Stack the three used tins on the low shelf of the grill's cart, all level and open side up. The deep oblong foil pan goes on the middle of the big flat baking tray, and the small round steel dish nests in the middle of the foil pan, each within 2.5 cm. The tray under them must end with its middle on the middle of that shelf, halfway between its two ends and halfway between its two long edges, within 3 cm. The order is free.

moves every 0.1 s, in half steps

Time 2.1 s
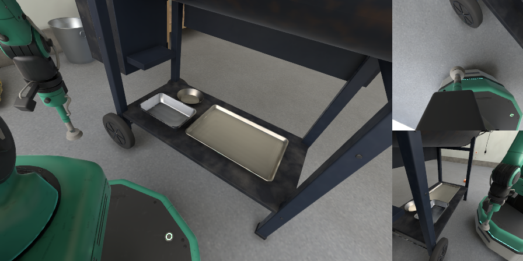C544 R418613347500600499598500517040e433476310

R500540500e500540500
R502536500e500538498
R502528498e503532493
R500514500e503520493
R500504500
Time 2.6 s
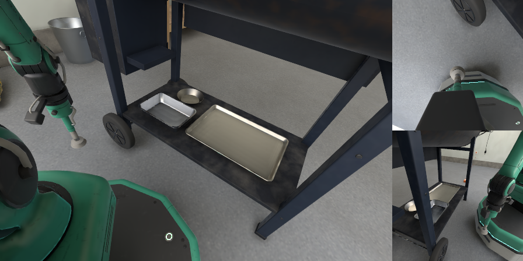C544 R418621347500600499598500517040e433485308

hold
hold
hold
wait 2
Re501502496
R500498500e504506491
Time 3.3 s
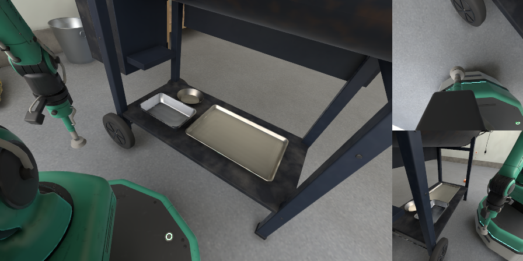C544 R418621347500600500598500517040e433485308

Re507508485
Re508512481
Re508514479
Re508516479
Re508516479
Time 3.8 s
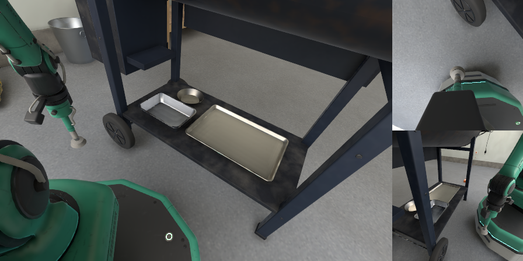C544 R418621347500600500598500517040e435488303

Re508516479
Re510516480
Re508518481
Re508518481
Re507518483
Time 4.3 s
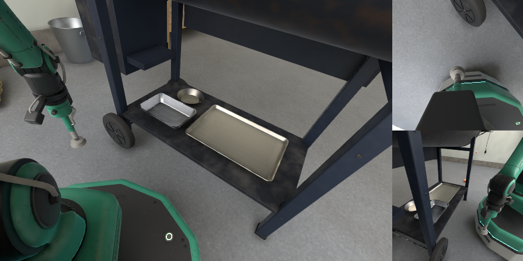C544 R418621347500600500598500517040e437493298

Re507518483
R502500498e507518485
Re507516485
R500500500e507516487
R500502500e504516489
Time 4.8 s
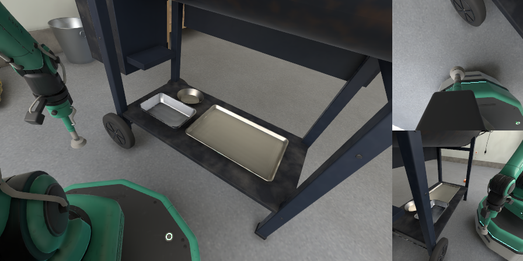C544 R418621347500600500598500517040e439497294

R500500500e501508494
Re502502498
hold
hold
hold
R521502518
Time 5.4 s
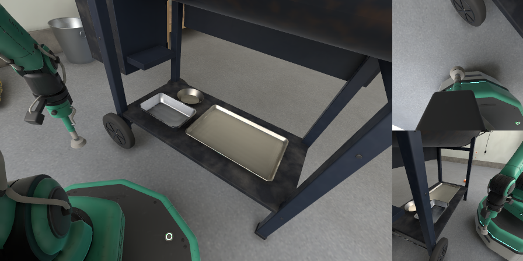C544 R418621347500600500598500517040e440498293

R541502539502500498500
R560502558505500497500
R570502569505500495500
R576502572505500493500
R576502572507500493500
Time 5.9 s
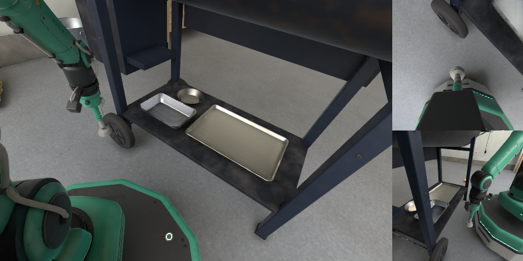C544 R435622363504600503598496517040e443501301

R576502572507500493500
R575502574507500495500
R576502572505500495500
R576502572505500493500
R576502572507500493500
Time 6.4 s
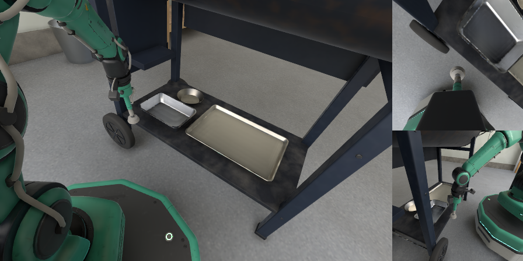C544 R455623383508599507598491517040e449507313

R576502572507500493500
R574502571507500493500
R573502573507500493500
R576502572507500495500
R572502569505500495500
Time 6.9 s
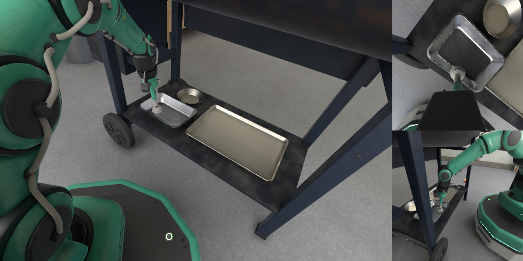C544 R475624402512599512598486516040e456516324

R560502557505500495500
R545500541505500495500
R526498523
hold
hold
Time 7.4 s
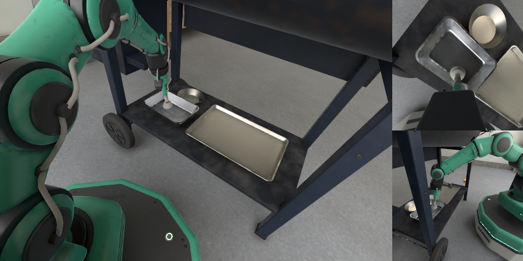C544 R483624410515598514597483516040e460522330

hold
hold
hold
R505502515
R513504529
R514508531
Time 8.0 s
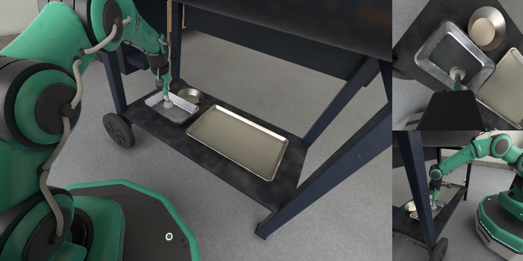C544 R484625413515598514597483516040e460524332

R513504527
R507502516
hold
hold
hold
hold
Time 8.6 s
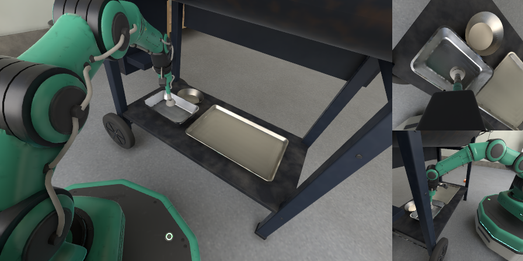C544 R486625417515598514597483516040e461528334

R502520502
R501542504
R499558504
R498554508
R501546506
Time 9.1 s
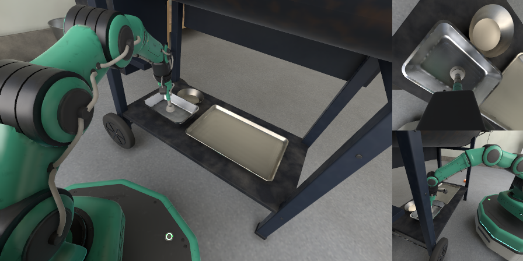C544 R486636418515598514597483516040e462534338

R501534504
R504528503
R502526502
R502518498
hold
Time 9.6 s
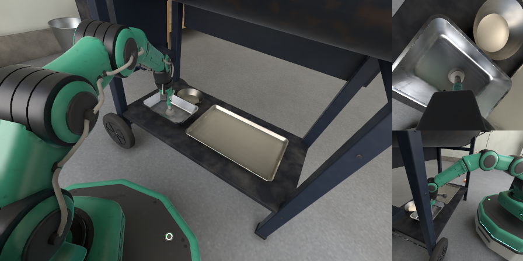C544 R486643419515598514597483516040e462539340

R500502498
R500502498500500500460
hold
hold
hold
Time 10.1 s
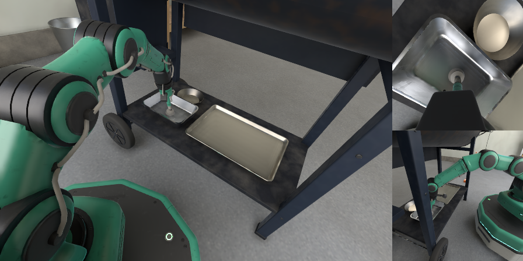C544 R486643419515598514597483516000e462539340

hold
hold
hold
hold
R500498502
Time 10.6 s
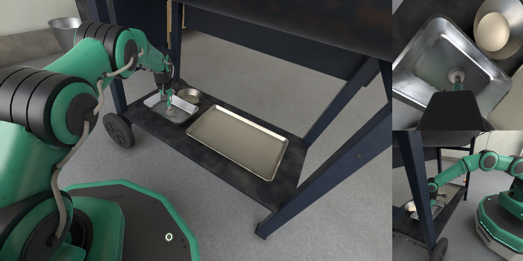C544 R486643418514598514597483516000e463540340

R500482502
R500462502
R502448502
R502444500
R502448500
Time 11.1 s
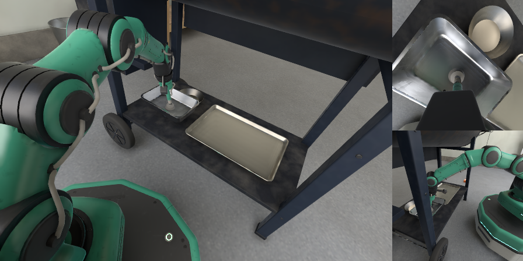C544 R486633418514598514597483516000e462534338

R500458500
R500476502
hold
R502502502502500498500
hold
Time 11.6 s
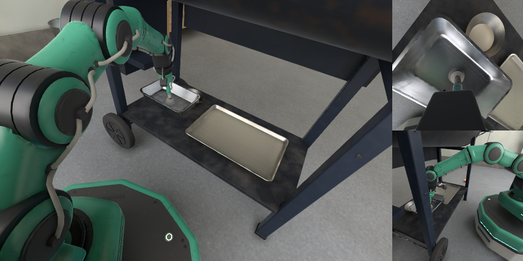C544 R486627418514598514597483516000e462531336

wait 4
R502502502
hold
hold
hold
R528502491
R558502477
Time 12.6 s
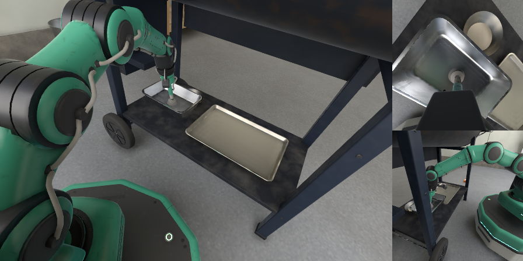C544 R490627417515598514597483516000e463531336

R584502465502500498500
R595502459
R602504457
R604504457
R602510457
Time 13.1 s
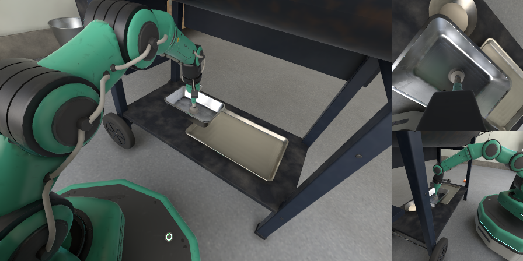C544 R515628406514598515597483516000e475528330

R602516457
R602520457501500496500
R602520457
R600522458
R600524458
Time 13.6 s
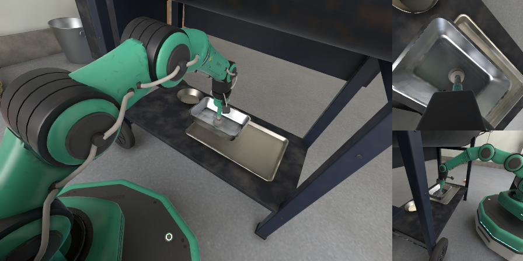C544 R542633394515598515597483516000e488533326

R597524460
R593526461
R573532469
R553536478
R531532490
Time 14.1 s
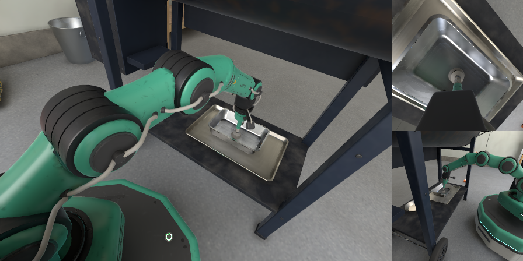C544 R561640386515598515597483516000e500543323

R513526496500500500530
hold
R500510502
hold
hold
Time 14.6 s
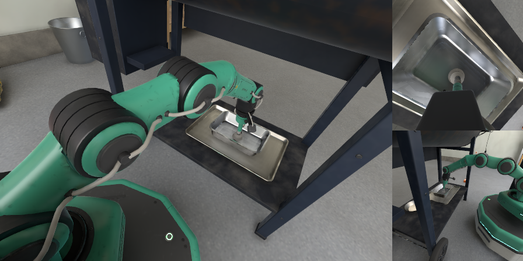C544 R562643386515598515597483516040e501545323

hold
hold
R494474497
R491444496
R485418501502500498500
R477414512506500499500
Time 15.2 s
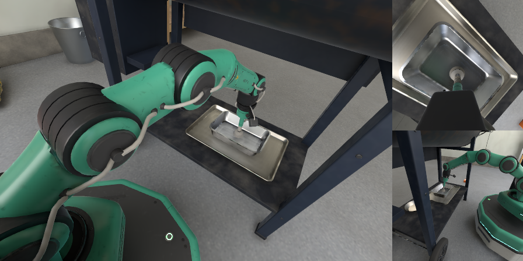C544 R561633385515598516597482516040e498538321

R458436539512500500500
R438470565516498501500
R427490580518498501500
R427496584520498502500
R427500584520498502500
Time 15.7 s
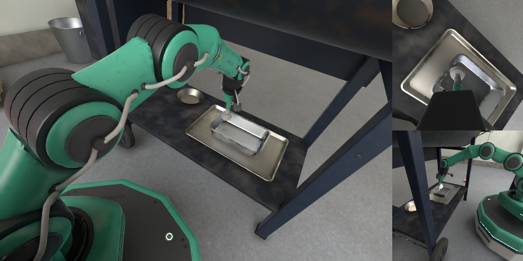C544 R545625402514595529597481514040e490530323

R429500584518498501500
R427504584514500503500
R425508581510500502500
R423510581
R426512579
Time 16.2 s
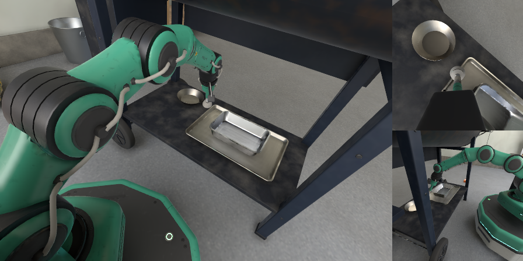C544 R526626424513591539597480513040e482535332

R426512579
R426512575
R439510563
R454508548
R474502528
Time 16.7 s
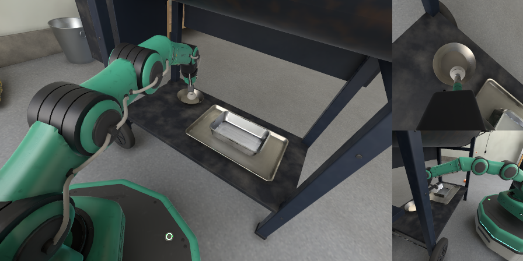C544 R509630442513591539597480513040e474550342

hold
hold
hold
hold
hold
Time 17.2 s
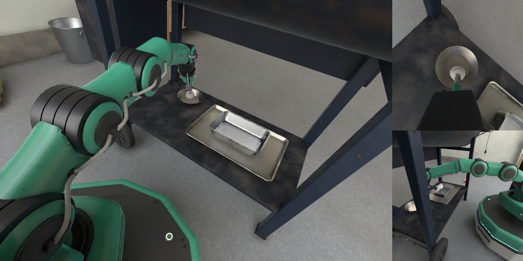C544 R507630443513591539597480513040e473551342

R500496498
hold
R500496498
hold
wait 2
R499520504
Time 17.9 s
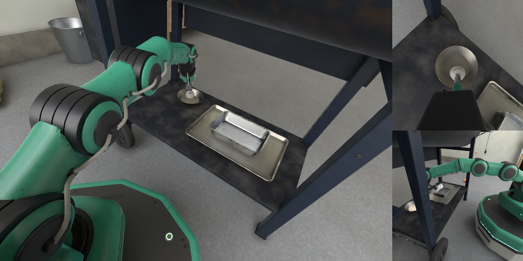C544 R507629443513591539597480513040e473550342

R500542508502500500500
R500548508
R502534509
R502526509
R501526504
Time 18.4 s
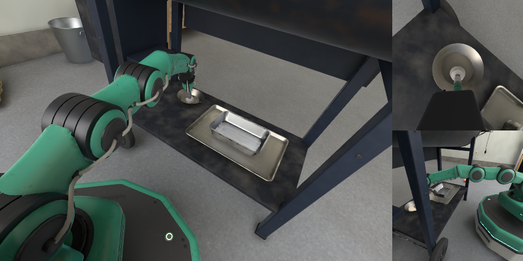C544 R508639445513591540597480513040e474560344

R498522491496500501500
R492520476491500502500
R487516463487500504500
R484512456485500505500
R486508457485500505500
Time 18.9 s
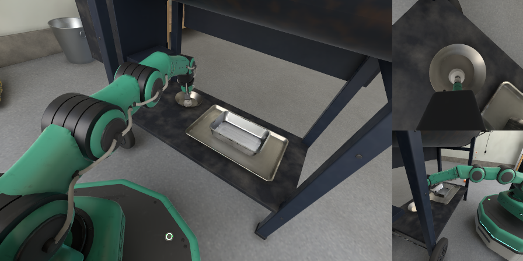C544 R506643440511594533598484514040e474559344

R488508459487500504500
R487506461489500504500
R488504467489500504500
R492504478
R498504489
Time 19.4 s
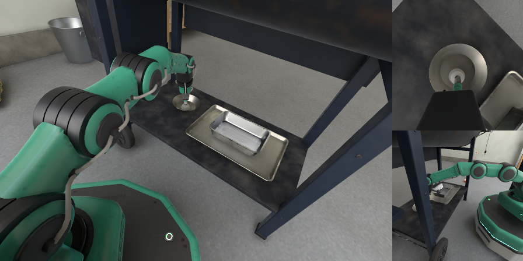C544 R503643432508597524598488515040e473554343

hold
R499504496498500502460
R499504496
hold
hold
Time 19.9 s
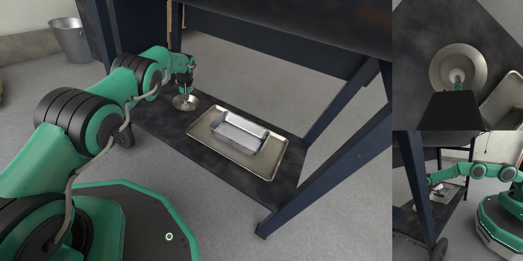C544 R503643431508597523598488516000e473554343

hold
hold
hold
hold
R502500502
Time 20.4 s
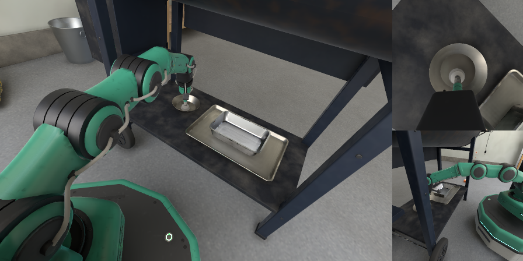C544 R503643431507597523598489516000e474555343

R500482500
R498462498
R498448498
R499456496502500498500
R500472498
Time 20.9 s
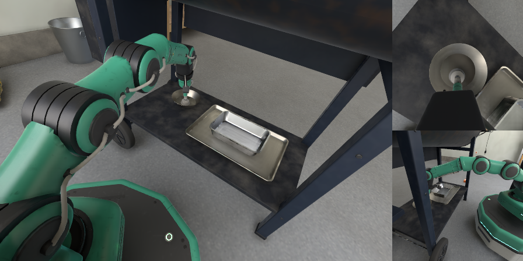C544 R502633429508597523598488516000e473548341

hold
hold
R501502504504500499500
hold
R502500502
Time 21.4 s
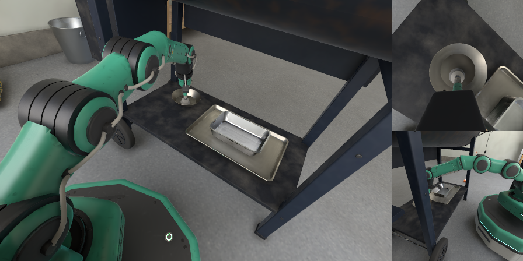C544 R502633429508597524598488516000e473546341

R506498499
R523490484
R545480466
R567472448504500501500
R582474436
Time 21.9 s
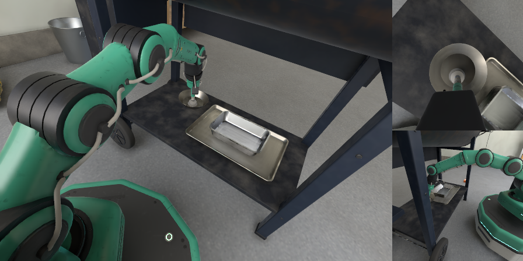C544 R513628421508597525598488515000e477539336

R588482434
R589492432500500500500
R589498430
R589500430
R589500430
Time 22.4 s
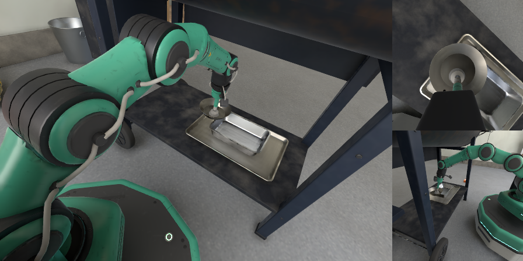C544 R536626402507597525598489516000e488532326

R589502430
R591504430
R588508434
R574510443
R555508458
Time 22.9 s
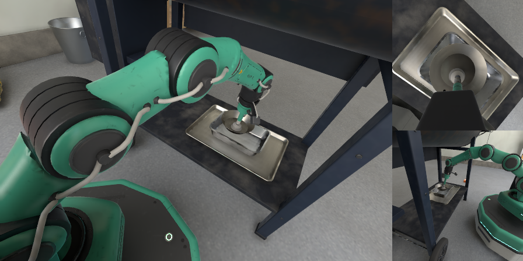C544 R558628385507597524598489516000e499533318

R531506477
hold
hold
hold
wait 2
R502504502
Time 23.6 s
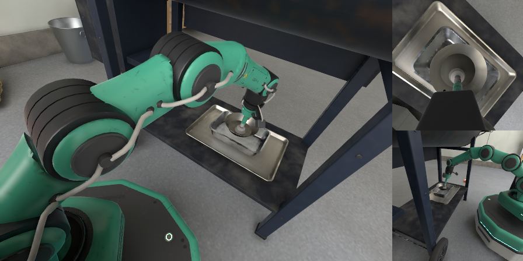C544 R560628383507597524598489516000e500534317

R501504504
hold
R502500502
hold
R502502500
R502516500502500498500
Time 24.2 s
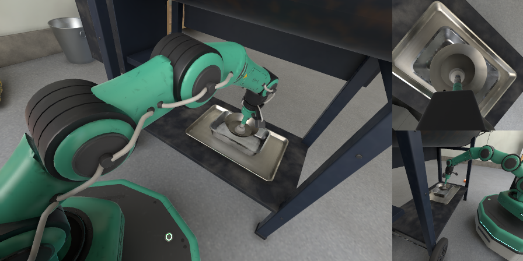C544 R560629383507597524598489516000e501535317

R504534501
R502544500
R502540500502500498500
R502532500
R502526500
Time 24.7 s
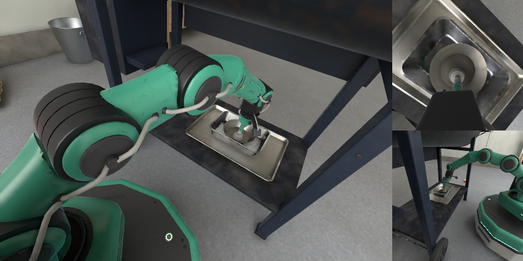C544 R561638383508597524598488516000e502539318

R502518502
R500518502500500500530
R500514502
hold
hold
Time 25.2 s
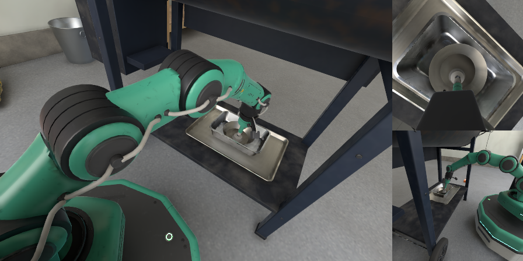C544 R561641383508597524598488516040e502541319

hold
hold
hold
R496476497
R493450495
R485426495498500500500
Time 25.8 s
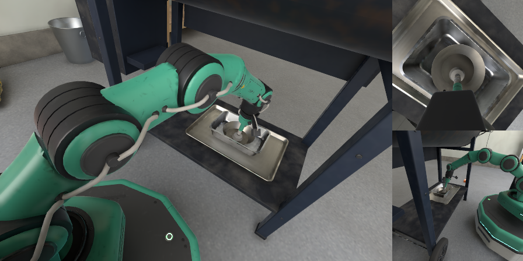C544 R560636383508597524598488516040e501537317

R470424496
R442442503494500501500
R413474506489500504500
R398494511487500504500
R398498511487500504500
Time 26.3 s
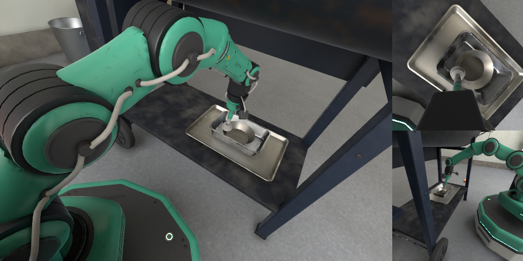C544 R543625384507598518598490516040e491524317

R400500513489500504500
R402500512489500506500
R419500509491500504500
R440500507493500503500
R467500504
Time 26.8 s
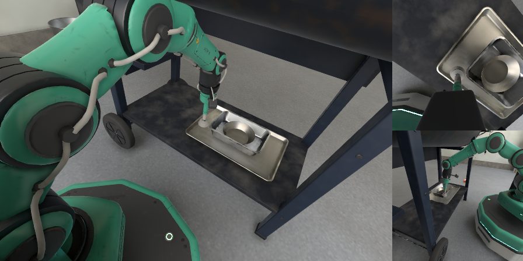C544 R521625387504599509598494517040e480520320

R488500500498500502500
hold
hold
hold
hold
R500496500
